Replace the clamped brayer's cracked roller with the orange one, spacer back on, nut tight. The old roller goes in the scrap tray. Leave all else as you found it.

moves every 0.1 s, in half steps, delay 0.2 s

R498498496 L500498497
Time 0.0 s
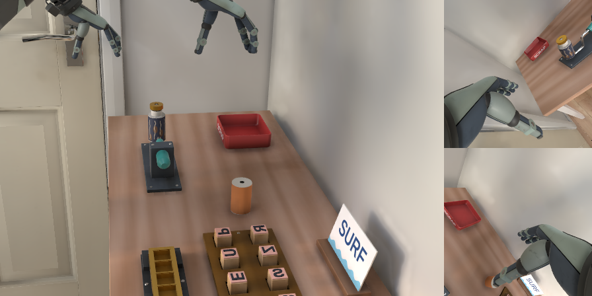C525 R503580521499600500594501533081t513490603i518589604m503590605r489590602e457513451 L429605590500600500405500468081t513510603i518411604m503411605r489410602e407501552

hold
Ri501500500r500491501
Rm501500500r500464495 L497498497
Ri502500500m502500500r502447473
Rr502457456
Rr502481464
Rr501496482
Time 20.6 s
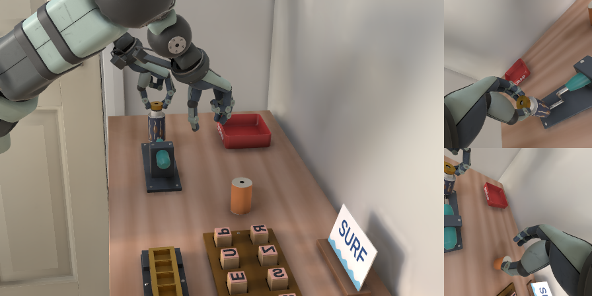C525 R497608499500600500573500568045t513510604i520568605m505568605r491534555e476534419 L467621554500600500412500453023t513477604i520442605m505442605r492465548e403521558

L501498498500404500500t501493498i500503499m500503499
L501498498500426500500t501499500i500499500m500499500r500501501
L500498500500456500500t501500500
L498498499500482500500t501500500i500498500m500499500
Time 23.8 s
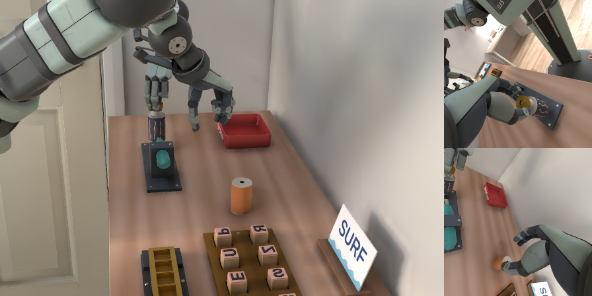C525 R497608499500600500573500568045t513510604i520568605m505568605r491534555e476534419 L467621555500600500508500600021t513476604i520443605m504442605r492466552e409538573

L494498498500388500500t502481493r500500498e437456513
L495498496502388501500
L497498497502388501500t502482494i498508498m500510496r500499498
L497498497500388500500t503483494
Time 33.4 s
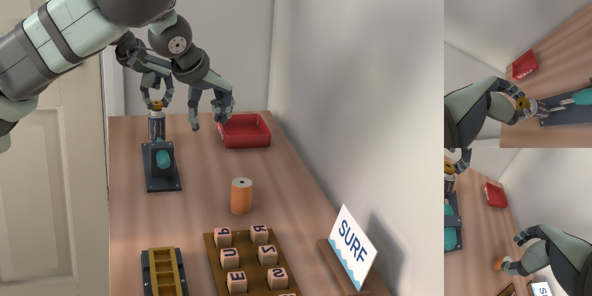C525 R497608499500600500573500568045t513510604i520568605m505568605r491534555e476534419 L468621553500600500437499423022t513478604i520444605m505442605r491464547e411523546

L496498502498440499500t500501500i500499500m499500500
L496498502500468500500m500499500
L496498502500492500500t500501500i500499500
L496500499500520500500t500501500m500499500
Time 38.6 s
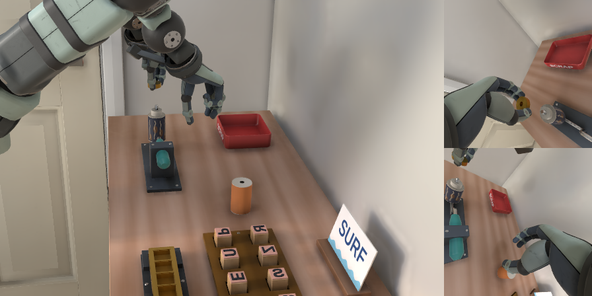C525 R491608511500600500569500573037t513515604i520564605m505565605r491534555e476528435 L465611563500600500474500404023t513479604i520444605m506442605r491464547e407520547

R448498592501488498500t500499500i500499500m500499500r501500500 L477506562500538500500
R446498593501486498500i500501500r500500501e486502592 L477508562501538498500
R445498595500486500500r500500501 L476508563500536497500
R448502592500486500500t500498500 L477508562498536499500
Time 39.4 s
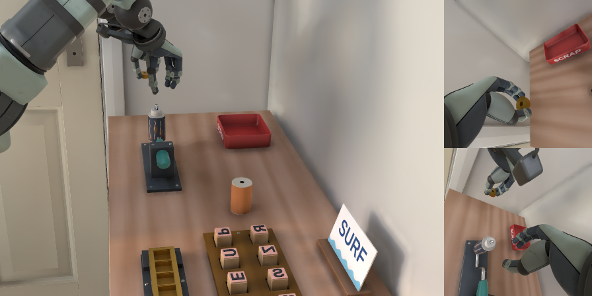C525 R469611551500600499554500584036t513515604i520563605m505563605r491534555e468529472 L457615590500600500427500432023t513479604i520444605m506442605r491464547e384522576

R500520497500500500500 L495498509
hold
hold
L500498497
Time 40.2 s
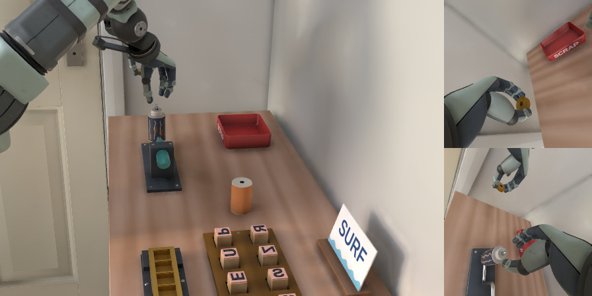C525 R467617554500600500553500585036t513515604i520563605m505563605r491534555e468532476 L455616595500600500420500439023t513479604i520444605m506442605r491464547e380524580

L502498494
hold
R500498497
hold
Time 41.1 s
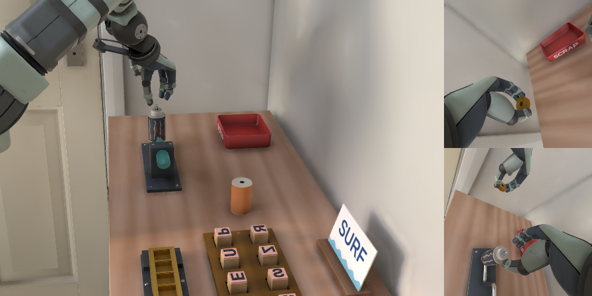C525 R467619554500600500553500585034t513516604i520563605m505563605r491534555e468533477 L456616595500600500420500439023t513479604i520444605m506442605r491464547e381524579

R497512497500498500500t500502500i500498500m500497500r501500500
Rt500504500i500496500m500495500r500500501
R500498497t500503500i500496500m500496500r500500501 L498496496
Rt500503500i500496500m500495500
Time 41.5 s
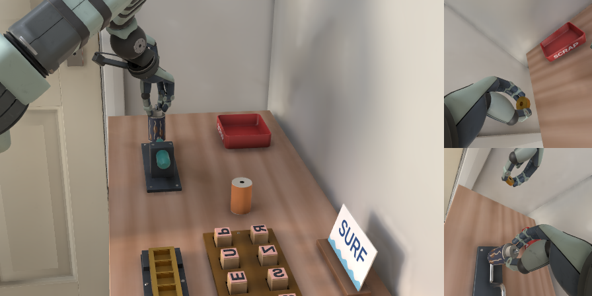C525 R466625555500600499552501585027t513520604i520560605m505559605r492534555e469536479 L456616595500600500420500439023t513479604i520444605m506442605r491464547e381524579

R500498497500498500500t500503500i500496500m500495500
Rt500499500i500496500m501500500
Rt500502500i500499500m500499500r500500499
Rt500507498i500499499m500497498r500500498
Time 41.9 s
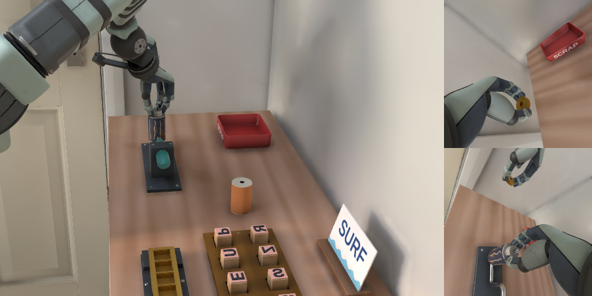C525 R466625555500600499551501586020t513523604i520555605m505555606r492534556e469536479 L456616595500600500420500439023t513479604i520444605m506442605r491464547e381524579

Rr500500497 Lt502486496
Rt500505499
Rt500505499i499498500r500500498
Rt500506499i499497500m500496499r500500498
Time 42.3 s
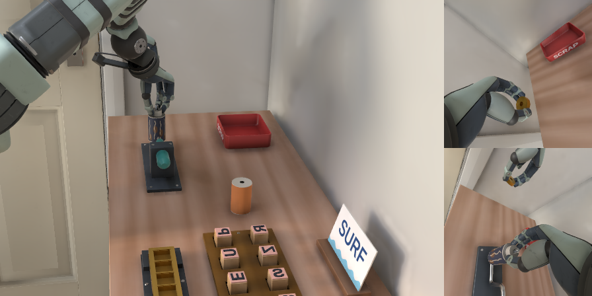C525 R466625555500600499551501586018t513524604i520555605m505555605r492534554e469536479 L456616595500600500420500439023t513479604i520444605m506443605r491464547e381524579

R501498496r500500498
Rt500508498i500496499m500495499r500500498
Rr500500498
hold
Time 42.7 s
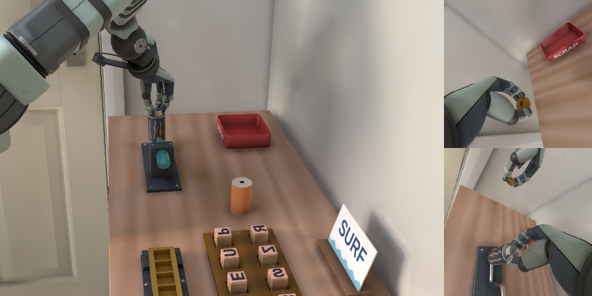C525 R467625554500600499551501586018t513524604i519554605m505555605r492534551e469536479 L456616595500600500420500439023t514479604i520444605m506443605r491464547e381524579

Rm500495498r500501498
R498498496
R498480496e504498493
R501458496503500500500t501508498r500501499
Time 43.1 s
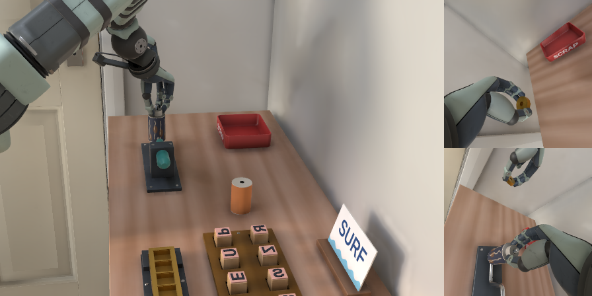C525 R467625554500600499551501586018t513524604i520554605m506555605r492534549e469536479 L456616595500600500420500439023t514479604i520444605m506443605r491464547e381524579

R509452492
R519458490500502500500
R536476485500504500500
R552496478500504500500
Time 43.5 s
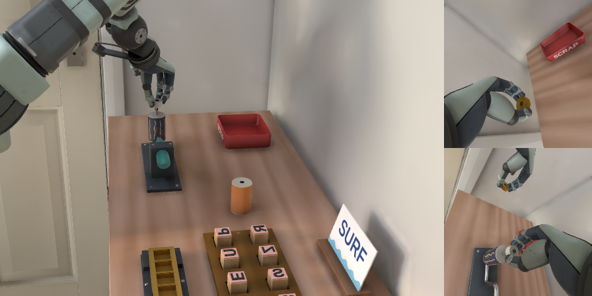C525 R468618554500600501551500586018t513524604i520554605m506555605r492536548e470532474 L455616595500600500420500439023t514479604i520444605m506443605r491464547e381524579

R567524472500504500500
R575546469500504500500 Lt500486497i499507498
R571564470500506500500
R562576476500506500500
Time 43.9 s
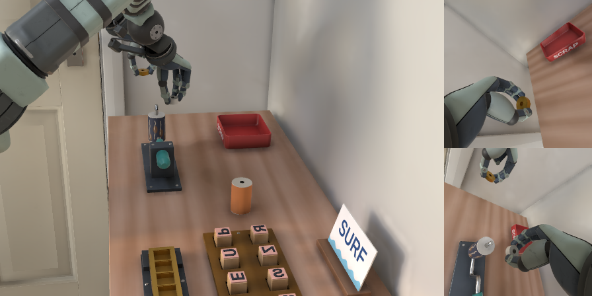C525 R480619549500600500554500584018t513524604i520554605m506555605r492536548e476536468 L456616595500600500420500439023t514479604i520444605m506443605r491464547e381524579

R545582480500506500500
R530580486501504498500e528560507
R516570493501504498500
R507552495
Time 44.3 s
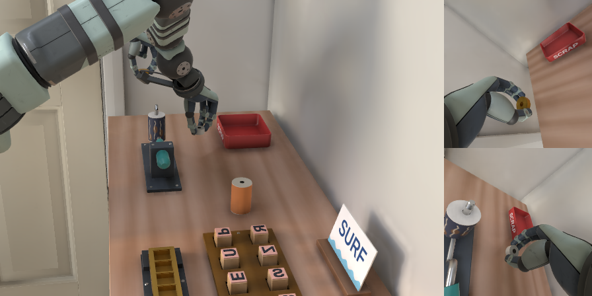C525 R492636545500600500557500582018t513524604i520554605m506555605r492536548e482547468 L456616595500600500420500439023t513479605i520445605m506443605r491464547e381524579

R500538497
R497528497
R498514499
R500504497
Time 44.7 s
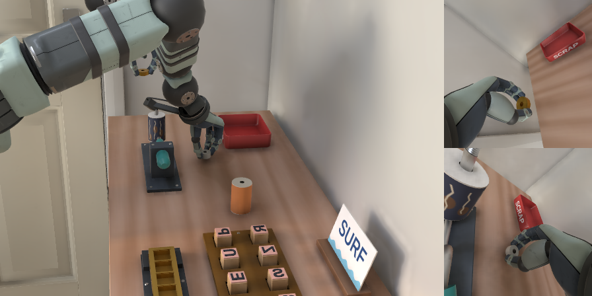C525 R494647544500600500558500581018t513524604i520554605m506555605r492536548e484553470 L456616595500600500420500439023t513479605i520445605m506443605r491464547e381524579

hold
Rt500510497i499496499m499494498r500501499
Rt500508498m499495498
Rt500503500i500499500m500498500r499500500
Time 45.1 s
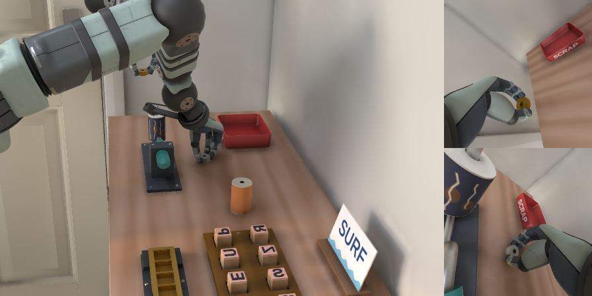C525 R494648544500600500559499581017t513524604i520554605m505555605r492536547e484554470 L456616595500600500420500439023t513479605i520445605m506443605r491464547e381524579

R500498497t500499500i501500500m501500500r500499501
R500498497500498500500i500501500m501501500
R498498499t500499500i500501500m500501500
R498496499t500499500i500502500m500501500
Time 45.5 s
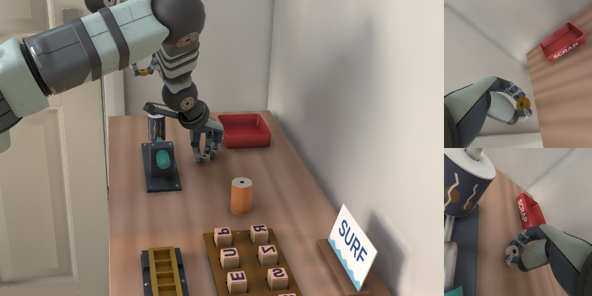C525 R494648544500600500558500581020t513523604i520555605m506555605r492536548e484554470 L456616595500600500420500439023t513479605i520445605m506443605r491464547e381524579

R498492499i500501500
R498476499t500496500i500504500m500504500
R497456497t500493500i500507500m500508500r500499503
R490428500t500490500i500511500m500511500r500499505
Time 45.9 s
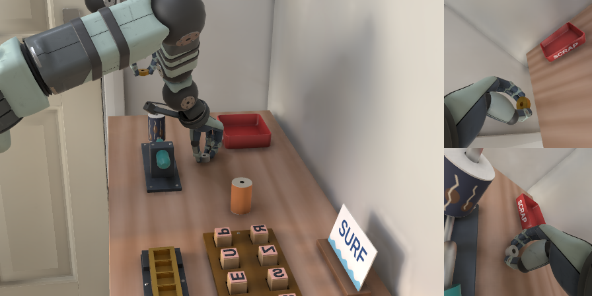C525 R494646544500600500558500582023t513521604i520557605m506557605r492535548e484552470 L456616595500600500420500439023t513479605i520445605m506443605r491464547e381524579

R482410503500498500500t500489500i500511500m500511500
R467406509500496500500i500508500r500499504e478448489
R452412515500496500500e473452498
R435426522499496502500r500500502e466458513
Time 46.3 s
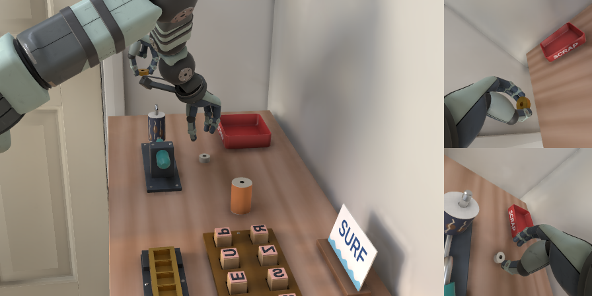C525 R491631545500600501557499582045t513511604i520568605m506569605r492534553e481544467 L456616595500600500420500439023t513479605i520445605m506443605r491464547e381524579

R423440527499496502500
R419462529500496500500r500500501
R423484527500496500500
R442504520500496500500
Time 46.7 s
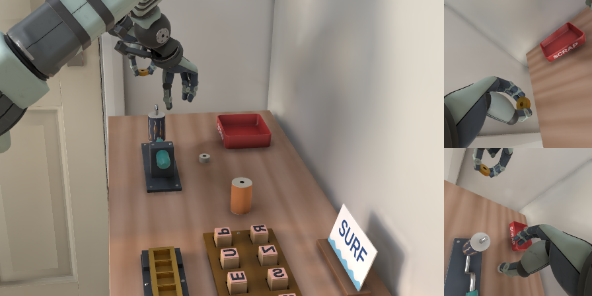C525 R475616551500600500554500584050t513508604i520571605m506571605r492534555e472533471 L456616595500600500420500439023t513479605i520445605m506443605r491464547e381524579

R467514509
R485512503
hold
R500500497
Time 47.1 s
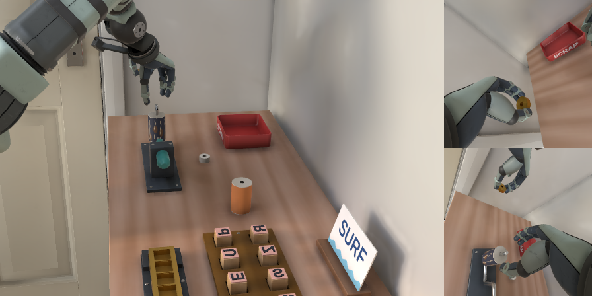C525 R466618555500600500553500585050t513508604i520571605m506571605r492534555e468533476 L456616595500600500420500439023t513479605i520445605m506443605r491464547e381524579

hold
R498500496t499502500i500498500m500499500
R500514497t500505500m500498500
R500530497t500501500m500499500
R500540497t500501500m500499500
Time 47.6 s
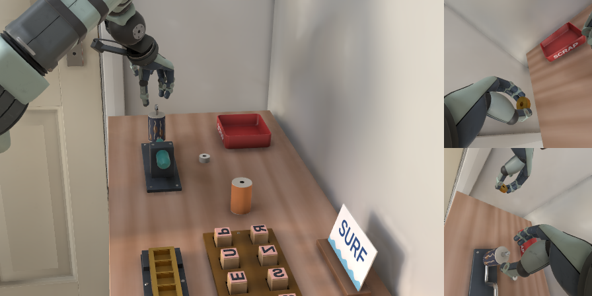C525 R466619554500600500553500585047t513510604i520569605m506570605r492534555e468533477 L455616595500600500420500439023t513479605i520445605m506443605r491464547e381524579

R500544497t500501500i500499500m500498500
R501540496t500505500i500495500m500495500
R498528496t500508500i500492500m500492500
R498516496t500504500i500495500m500495500
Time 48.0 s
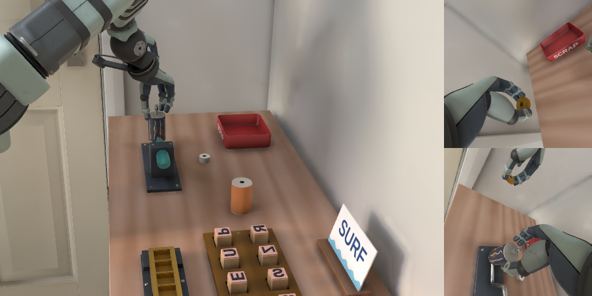C525 R466628554500600500553500585043t513512604i520567605m506567605r492534555e470538480 L456616595500600500420500439023t513479605i520445605m506443605r491464547e381524579

R500504497500498500500t500504500i500495500m500495500
Rt500499500m500499500
R500500497500498500500t500506499i499497500m500497499r500500499
R498500496t501514497i499494499m499493498r500500498
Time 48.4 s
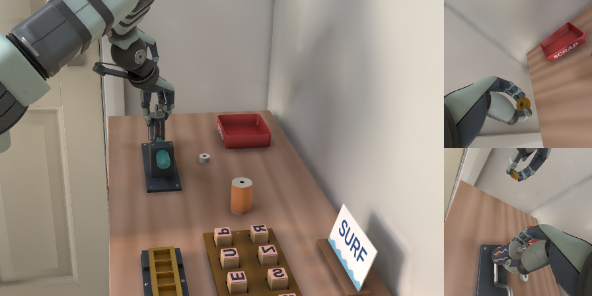C525 R466630554500600500552500585034t513516605i520562605m506563606r492534555e470539481 L455616595500600500420500439023t513479605i520445605m506443605r491464547e381524579

Rt501520495i499491498m499491497r500500497
hold
Rt501519495i499489498m500489497r500500498
R500496497r500500498
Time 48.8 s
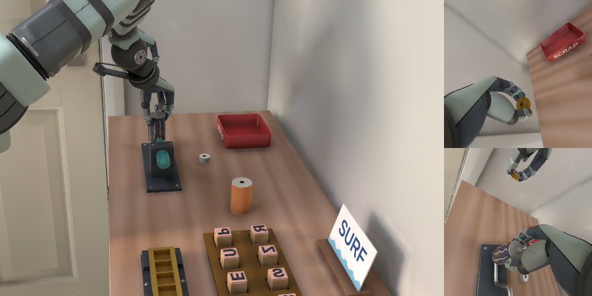C525 R466630554500600500551500586031t513518604i520561605m505562605r492534553e470539481 L456616595500600500420500439023t513479605i520445605m506443605r491464547e381524579

R500474497r500500498
R500444497r500500498e495476481
R498420496e492464472
R498412496r500500498
R500416497
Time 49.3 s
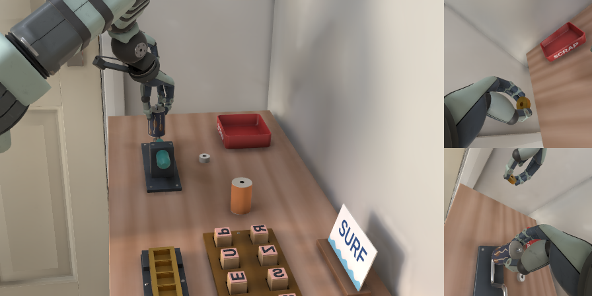C525 R467625555500600500551500586030t513518604i520560606m505561605r492534550e470536478 L456616595500600500420500439023t513479605i520445605m506443605r491464547e381524579

R504426498
R522446508500502500500r500501499
R546470517
R571494527500504500500
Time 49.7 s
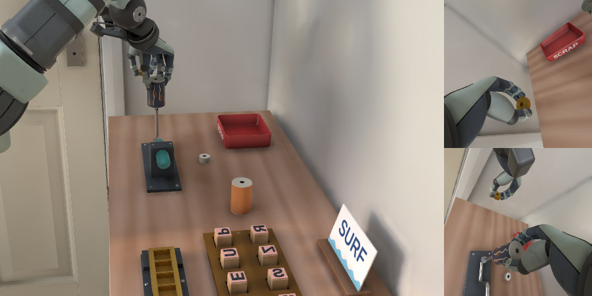C525 R467608554500600500551500586030t513518604i520560606m505561605r492534549e466528472 L455616595500600500420500439023t513479605i520445605m506443605r491464547e381524579

R590510533
R599520537501504498500r500501499 Lt500485496i499505498m499509496
R597528536501504498500
R596534535500504500500
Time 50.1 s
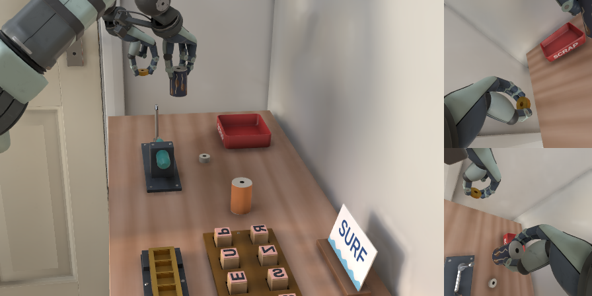C525 R484606561500600500554500584030t513518604i520560606m505561605r492535548e469533476 L456616595500600500420500439023t513479605i520445605m506443605r491464547e381524579

R591542534500504500500
R584550530501504498500
R571554527503504497500
R548550517501504498500
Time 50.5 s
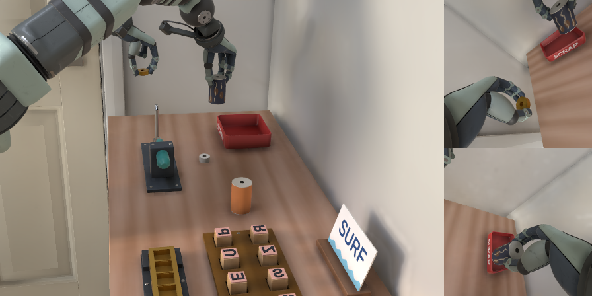C525 R502613569499600499556501583030t513518604i520560606m505561605r492536547e470543484 L456616595500600500420500439023t513479605i520445605m505443605r491464547e381524579

R523538506
R508520499
hold
hold
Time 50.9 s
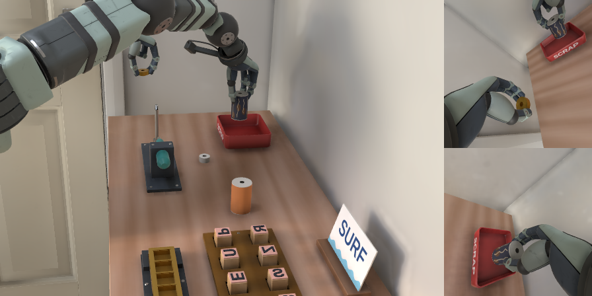C525 R514625573500600499558501582030t513518604i520560606m505561605r492536547e471556491 L456616595500600500420500439023t513479605i520445605m505443605r491464547e381524579

hold
R498518499
R498538499
R497546497
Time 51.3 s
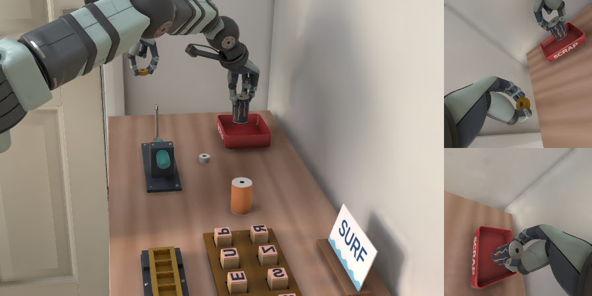C525 R514626573500600500558500582030t513518604i520560606m505561605r492536547e471557491 L456616595500600500420500439023t513479605i520445605m505443605r491464547e381524579

R498542496
R498532496
R499524494
hold
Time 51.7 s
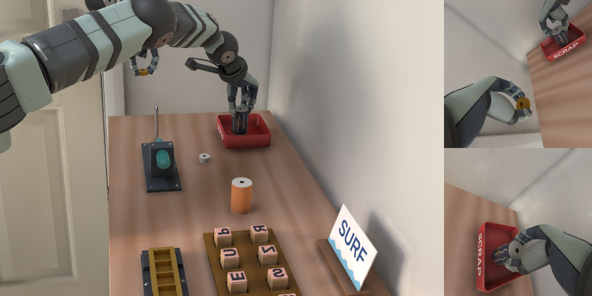C525 R513636574500600499558501582030t513518604i520560606m505561605r492536547e471563493 L456616595500600500420500439023t513479605i520445605m505443605r491464547e381524579

R498502496
hold
hold
Rt500515497i499493498m500493498
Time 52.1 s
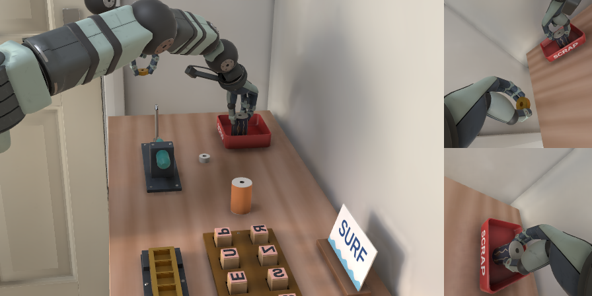C525 R514637574500600500558500582030t513518604i520560606m505561605r492536547e471564493 L455616595500600500420500439023t513479605i520445605m505443605r491464547e381524579

R500500497t500505499i500497499m500497499
R498498496t500499500i500501500m500501500
R498498496500498500500
R498496496i500501500m500501500
R499492494t501500500
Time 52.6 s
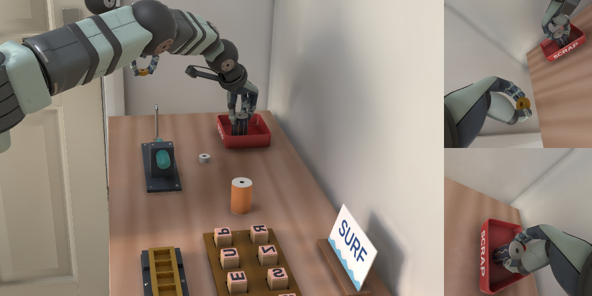C525 R514637574500600500558500582033t513516604i521561605m505562605r492536547e471564493 L456616595500600500420500439023t513479605i520445605m505443605r491464547e381524579

R498476496t500498500i500503500m500502500
R499460494503502500500t500494500i500507500m500506500r500499502
R499456486503504500500t500491500i499509500m500508500r500499504e509478486
R499460473500504500500t500494500m500506500r500500505
